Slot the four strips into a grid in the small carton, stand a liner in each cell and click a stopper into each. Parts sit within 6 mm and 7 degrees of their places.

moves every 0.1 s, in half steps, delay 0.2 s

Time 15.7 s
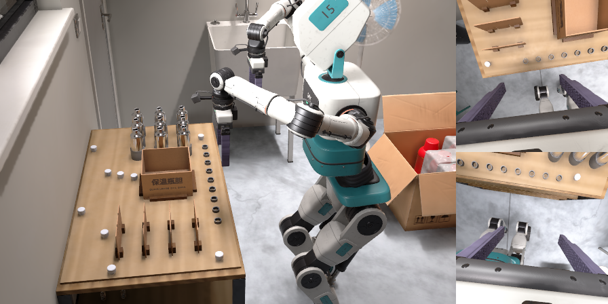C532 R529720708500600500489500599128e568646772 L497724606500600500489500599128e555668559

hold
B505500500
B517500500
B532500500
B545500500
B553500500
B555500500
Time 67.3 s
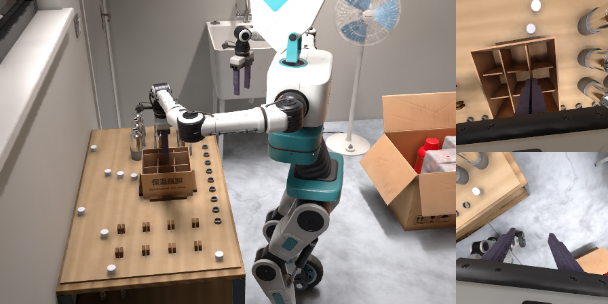C532 R519744781500600500556500583078e590687801 L442763665500600500488500599002e473694597

hold
L500500500
hold
L500500500500500500518
hold
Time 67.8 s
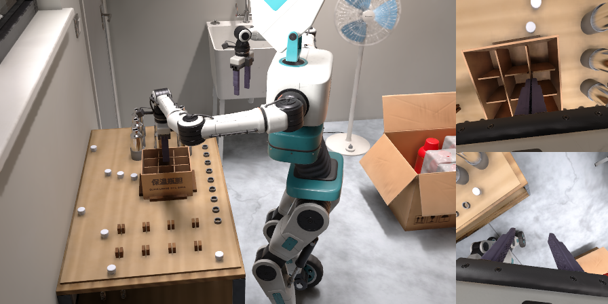C532 R519745781500600500556500583078e590687801 L442766665500600500489500599002e473695597

hold
hold
hold
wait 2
L500488500
L500470500
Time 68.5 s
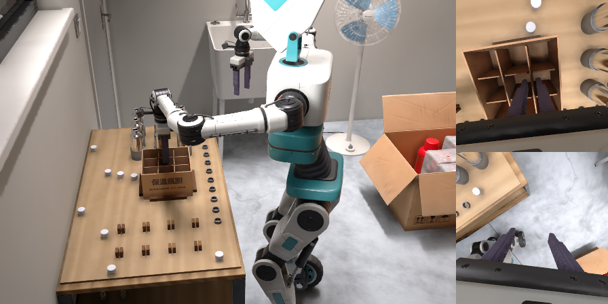C532 R519745781500600500556500583078e590687801 L442766665500600500488500599020e473695597

L501454496
L505444493
L516440482
L528442466
L542458448e512478440
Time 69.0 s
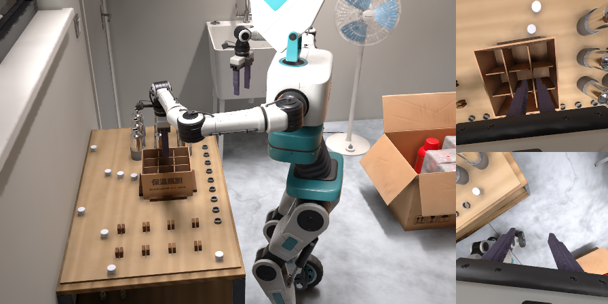C532 R519745781500600500556500583078e590687801 L443754663500600500489500599020e473690594

L554476435e521486429
L559486428e526494422
L559488426e532496421
L561486426
L561486428
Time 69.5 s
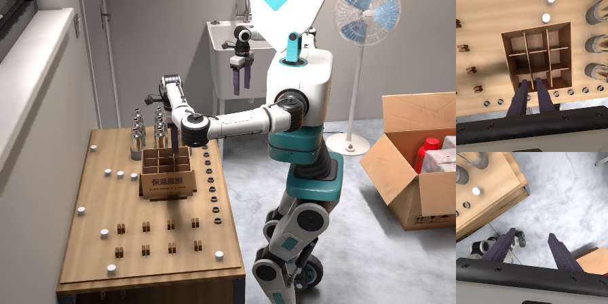C532 R519745781500600500556500583078e590687801 L457746646499600500488499599020e479687574

L558488432
L552490437
L542492450
L528496466
L514498482
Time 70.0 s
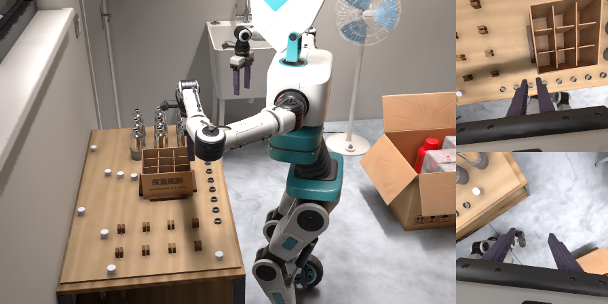C532 R519745781500600500556500583078e590687801 L471743630499600501489499599020e491686556

hold
hold
L500500500
B500500505
B500500515
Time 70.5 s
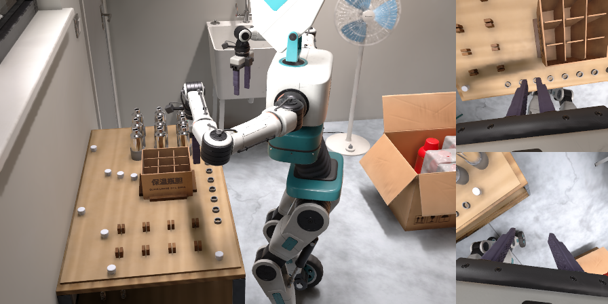C532 R519745781500600500556500583078e590687801 L474742626500600500489500599020e493686554

B500500527
B500500539
R498500498 B500500549
L502500498500498500500 B500500558
B500500565
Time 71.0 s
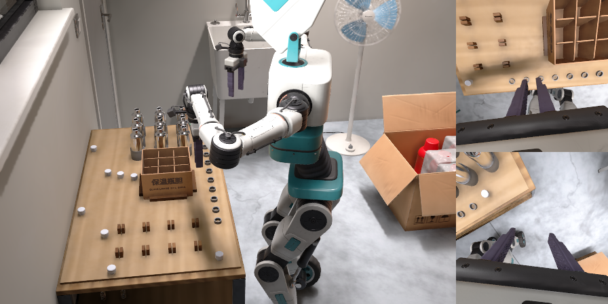C532 R505745773500600500546500589078e574687802 L479742615500600500477500597020e506686545

B500500571
B500500575
B500500576
B500500575
B500500573
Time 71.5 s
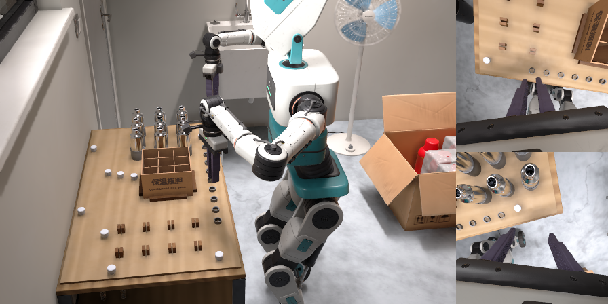C532 R481745753500600500523500597078e536687796 L493742592500600500454500589020e540686531

B500500568
B500500562
B500500553
B500500544
B500500533
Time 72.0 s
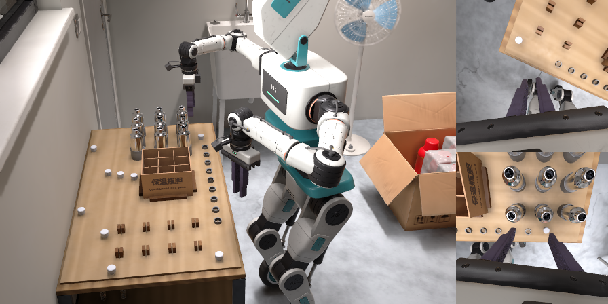C532 R461745725501600500497500600078e505687782 L514742573500600500432500574020e574686526

L498500500 B500500521
R500500502 B500500509
L498500502
R500500502
hold
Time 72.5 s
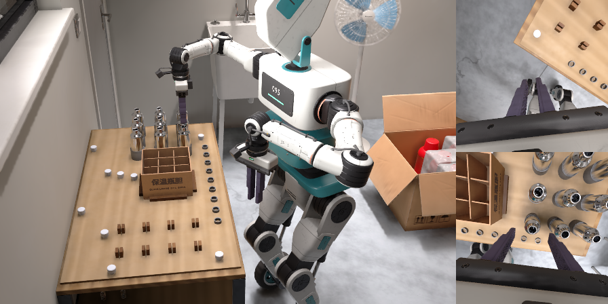C532 R456745715500600500488500599078e497687777 L522742568500600500426500567020e584686526

hold
R500516500500500500468
R500534498
R500544500
R500548500
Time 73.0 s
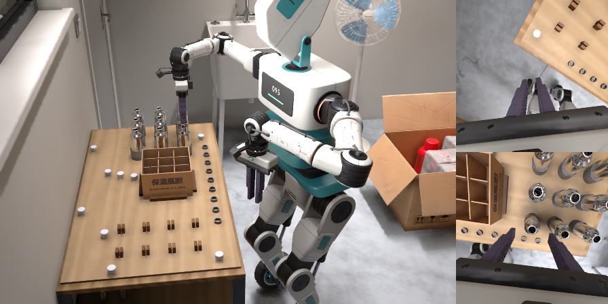C532 R456747715500600500488500599078e497687777 L522742568500600500426500567020e583686526

R502542500
R500532500
R500518500
hold
hold
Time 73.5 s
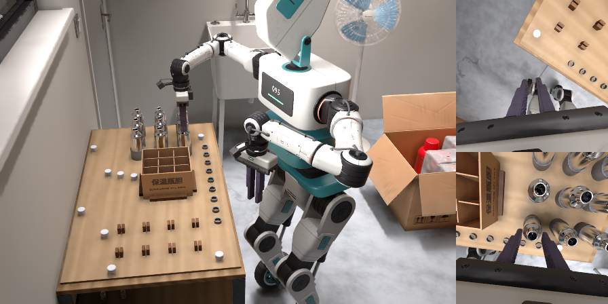C532 R456758715500600500488500599046e497688777 L522742568500600500426500567020e583686526

hold
R500500500500500500478
hold
hold
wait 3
R500490500
